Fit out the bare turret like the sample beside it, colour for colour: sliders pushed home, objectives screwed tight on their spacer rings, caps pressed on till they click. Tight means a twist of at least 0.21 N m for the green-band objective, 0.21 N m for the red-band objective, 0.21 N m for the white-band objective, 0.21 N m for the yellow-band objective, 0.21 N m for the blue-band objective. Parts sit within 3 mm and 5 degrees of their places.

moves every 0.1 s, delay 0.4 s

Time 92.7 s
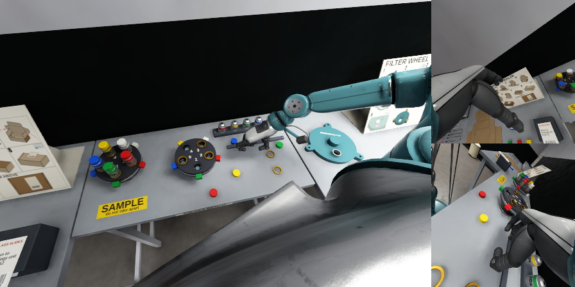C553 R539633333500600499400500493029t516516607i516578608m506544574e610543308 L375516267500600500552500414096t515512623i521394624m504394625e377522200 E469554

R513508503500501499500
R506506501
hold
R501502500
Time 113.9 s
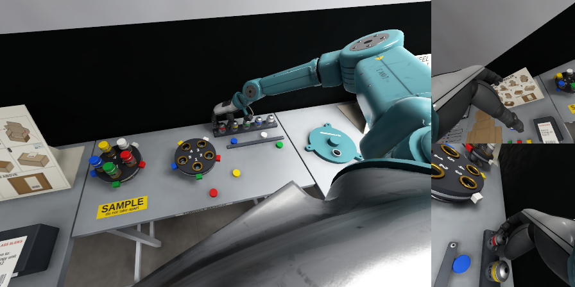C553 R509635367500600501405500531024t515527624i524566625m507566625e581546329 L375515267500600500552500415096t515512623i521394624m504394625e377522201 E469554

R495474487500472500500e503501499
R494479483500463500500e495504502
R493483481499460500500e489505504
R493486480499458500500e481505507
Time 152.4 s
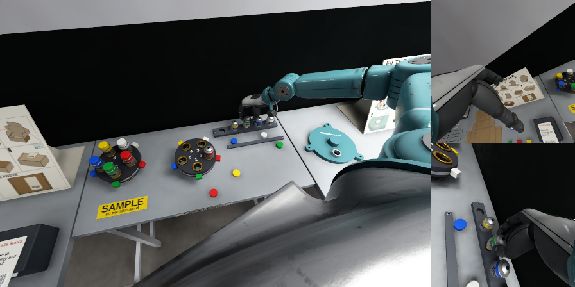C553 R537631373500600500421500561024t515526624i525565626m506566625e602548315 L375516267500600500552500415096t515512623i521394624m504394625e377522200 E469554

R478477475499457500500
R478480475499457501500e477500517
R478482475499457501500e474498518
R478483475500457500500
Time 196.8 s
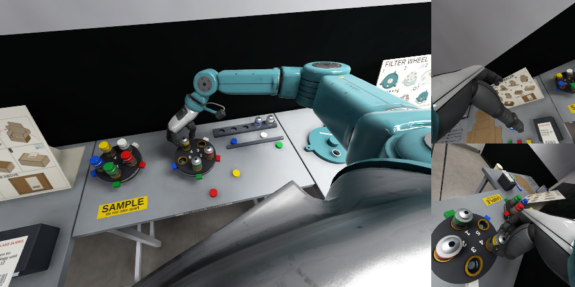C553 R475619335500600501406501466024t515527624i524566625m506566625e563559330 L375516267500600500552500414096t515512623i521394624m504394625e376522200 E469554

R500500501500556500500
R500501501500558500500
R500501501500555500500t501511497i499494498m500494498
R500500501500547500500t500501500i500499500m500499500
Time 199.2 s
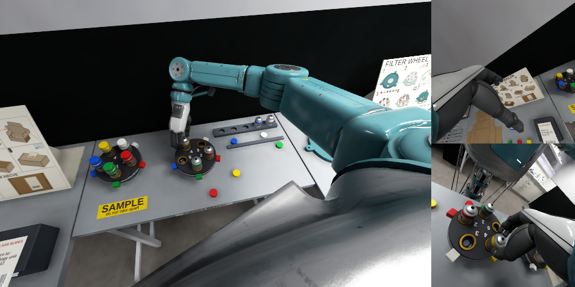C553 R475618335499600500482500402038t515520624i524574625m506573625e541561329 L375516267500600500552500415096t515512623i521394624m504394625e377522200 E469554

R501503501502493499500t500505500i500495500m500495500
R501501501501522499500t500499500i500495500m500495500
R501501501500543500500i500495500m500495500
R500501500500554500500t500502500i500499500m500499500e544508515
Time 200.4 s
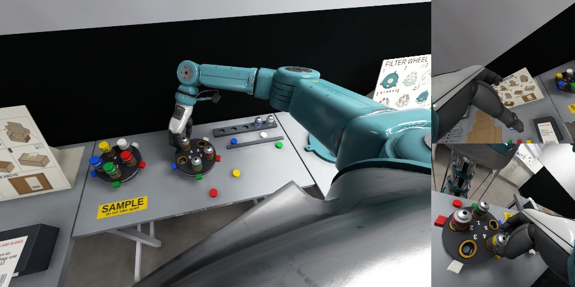C553 R475619335501600501439501421024t515527624i524566625m507566625e548562330 L375516267500600500552500414096t515512623i521394624m504394625e376522200 E469554

R500500499500544502500e517520488
R500500499500548501500e507539481
R500500500500553500500e495542481
R500500500500557500500
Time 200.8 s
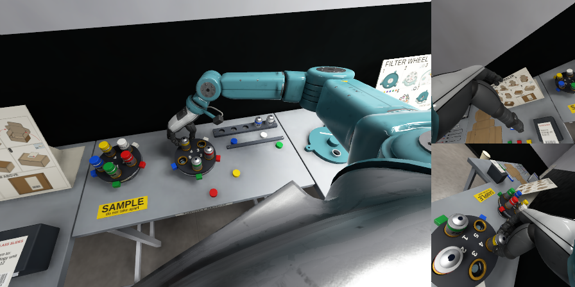C553 R475619335501600500401501483024t515527624i524566626m506566625e566562329 L375516267500600500552500414096t515512623i521394624m504394625e377522201 E469554

R500499500500559500500t503519495i499490497m500490496
R500499500501553500500t501509498i499495499m500495498
R500499500501543500500t499500500i499500500m500501500
R500498499501517500500t500499500i500501500
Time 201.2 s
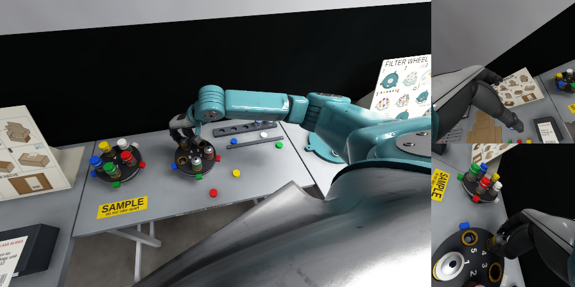C553 R475619335500600499416501554024t514527624i524566626m506566626e569574323 L375516267500600500552500415096t515512623i521394624m504394625e377522200 E469554

R500496500501486499500t500499500i500502500m500502500
R501497500501462499500t501498500i500502500m500502500e530481511
R501499500500448500500t500497500i500504500m500504500
R500499499500445500500t500495500i500506500m500505500
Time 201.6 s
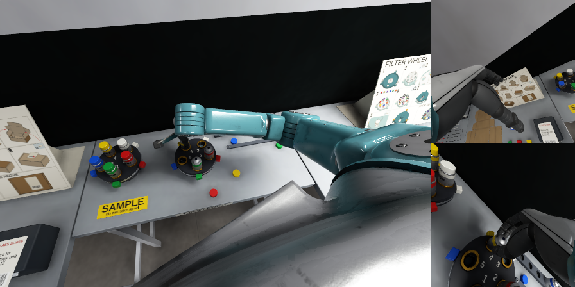C553 R475619335499600500469500595027t513525625i524567626m506567626e556585318 L375516267500600500552500415096t515512623i521394624m504394625e377522201 E469554

R500499500500447500500t501497500e521472512
R500500500500449500500
R500499501499451501500i500500499
R500499501499452501500
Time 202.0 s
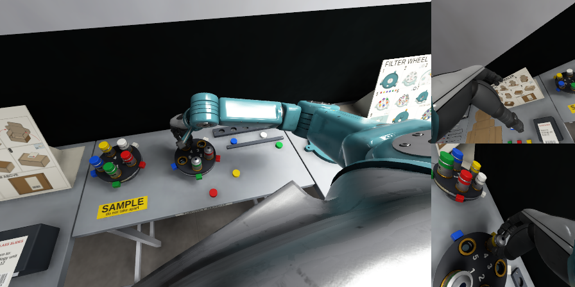C553 R475618335500600500429500570031t514523625i524569626m506569626e565579321 L375516267500600500552500414096t515512623i521394624m504394625e376522200 E469554

R499499501500451501500
R499500500500449500500
R499500500500446500500
R499500500500443500500
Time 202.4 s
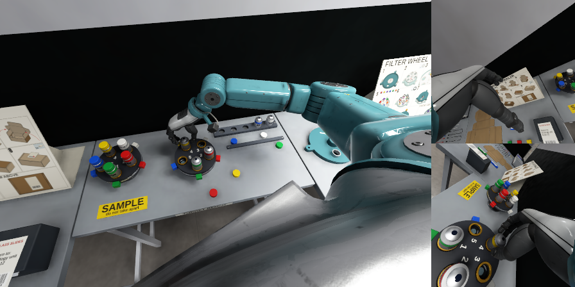C553 R475618335501600500400501494038t515520625i524573625m506573626e570569325 L375516267500600500552500415096t515512623i521394624m504394625e377522200 E469554

R499500499500441499500e440487501
R499500499501440499500
R500499500501440499500
R500500500501441499500e444481488
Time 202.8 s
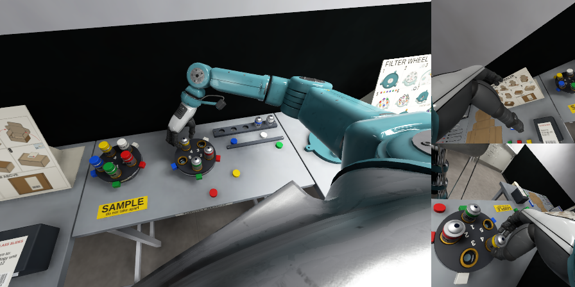C553 R475618335499600500433500425038t515520625i524573625m506573626e556567328 L375516267500600500552500415096t515512623i521394624m504394625e377522200 E469554

R500501500501446499500t500506500i500496501m500494500e455480488
R501502501502455499500
R501503501502469499500t500506499i500495500m500494499
R500502501501486499500t500501500i500493500m500494500
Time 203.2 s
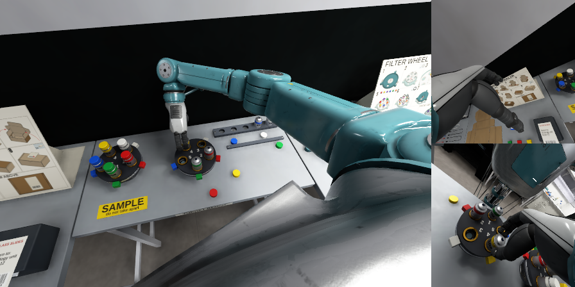C553 R475618334499600499515500401038t515520625i524573625m506573626e531562327 L375516267500600500552500415096t515512623i521394624m504394625e377522200 E469554

Ri500493500m500494500
Ri500497500m500500499
Rt500509498i499497498m500497498
R500501501500508500500t501517495i499494497m500494496
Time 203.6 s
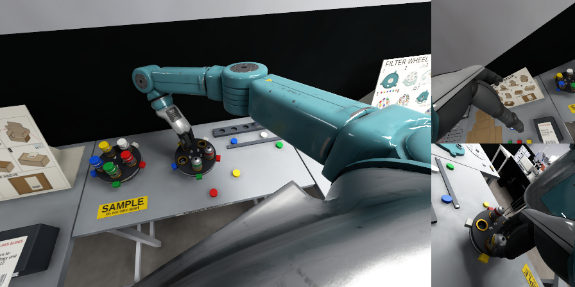C553 R475618335499600500566501425028t515525625i524568626m506567625e517556322 L375516267500600500552500415096t515512623i521394624m504394625e377522201 E469554

R500501500500522500500t502519495i499492497m500491497
R500500500500538500500t502514496i499493498m500493497
R500500500500550500500e537506514
R500500500500557501500t502515496i498493498m499492497
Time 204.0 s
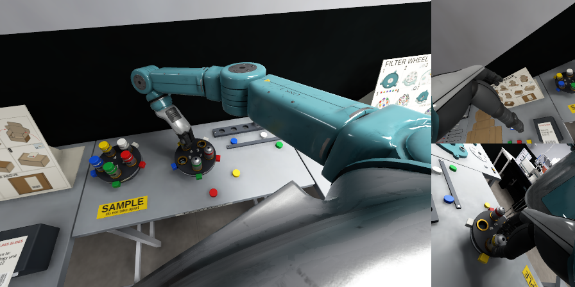C553 R475619335500600500566500425026t515525624i524566626m506566625e517556322 L375516267500600500552500414096t515512623i521394624m504394625e377522201 E469554

R501500500500559501500t502517495i498492498
R501500500499560501500t502519495i498491498m500491497e563510509
R500500500499560501500t502520494i499490497m500490497
R500500500499557501500
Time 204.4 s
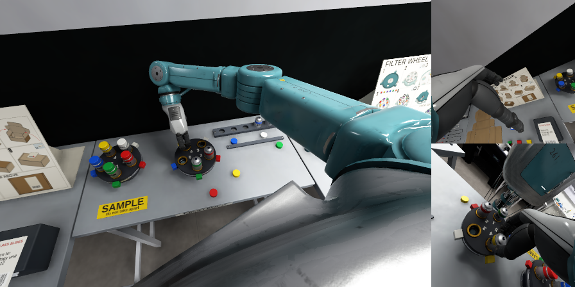C553 R475619335500600501522501402024t515526624i524566625m507566625e526559326 L375516267500600500552500414096t515512623i521394624m504394625e377522201 E469554

R501500500499552501500
R501500500500549501500
R500500500500546501500
R500500499500544501500e520511492
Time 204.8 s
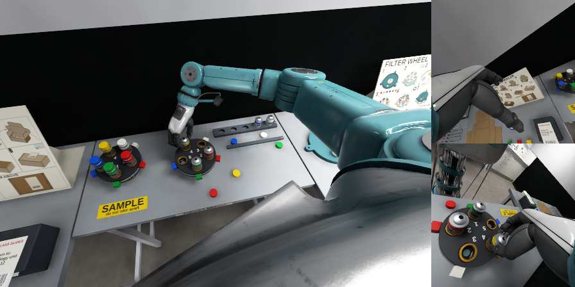C553 R475619335501600501438501421024t515527624i524566625m506566625e551563330 L375516267500600500552500414096t515512623i521394624m504394625e377522200 E469554

R500500499500545501500e511532484
R500500499500551500500e501543479
R500500500500556500500t504520494
R500500500500559500500
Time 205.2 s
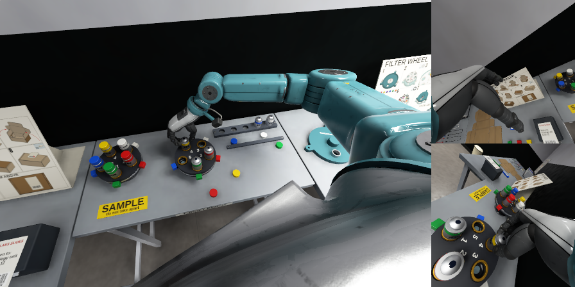C553 R475619335501600500401501483024t515527624i524566625m506566625e568563329 L375516267500600500552500414096t515512623i521394624m504394625e377522200 E469554

R500499500501557501500t503513497i499494499m500493498
R500499500501548500500t500503500i500498500m500498500
R500499500500531500500t499500500i500501500m500501500
R500497499500501499500t499499500i500501500m500502500
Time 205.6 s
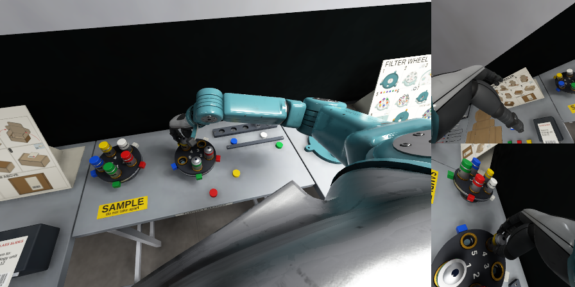C553 R475619335500600500422501563024t515527624i524566625m506566625e568577322 L375516267500600500552500414096t515512623i521394624m504394625e377522201 E469554

R500497499501473499500t500499499i500502499m500502499
R500498500501454499500t500498500i500503500m500502500
R501500500500444499500t500495500i500505500m500505500e537473513
R501500500500442500500t501496500i499505500
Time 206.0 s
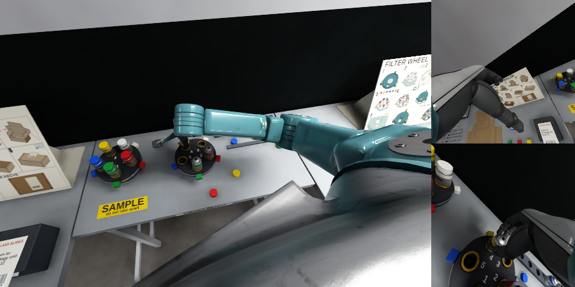C553 R475619335499600500469500595027t514525624i525567625m506567626e555586317 L375516267500600500552500415096t515512623i521394624m504394625e377522201 E469554

R500499500499444501500i499503500e516463517
R499499500499448501500e503459520
R500498502500454501500
R500499502500455500500
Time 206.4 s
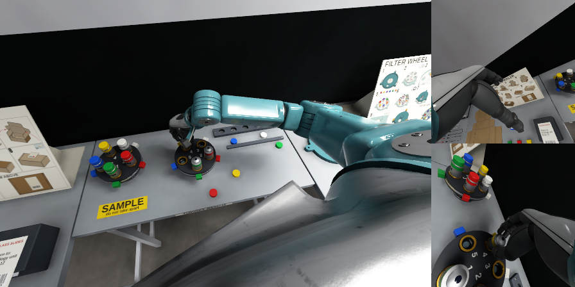C553 R475618335501600501415501553034t514522624i525571625m506571626e566579321 L375516267500600500552500414096t515512623i521394624m504394625e376522200 E469554

R500500500499452500500
R499500500499450500500
R499500500500446500500
R499500500501442500500e444492502
